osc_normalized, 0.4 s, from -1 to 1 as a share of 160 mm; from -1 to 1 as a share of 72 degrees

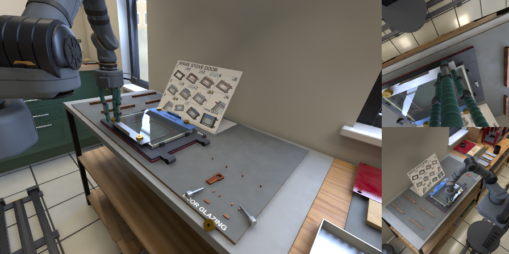R 434 198 64, 0 0 -100, -33 94 0, 31. Base. Camera 123 -526 385, 67 61 -43, 69 -72 7

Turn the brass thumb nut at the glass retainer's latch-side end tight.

[0.002, 0.003, 0.000, 0.000, 0.000, -0.657, 0.74, 0.000, 0.000, 0.000]
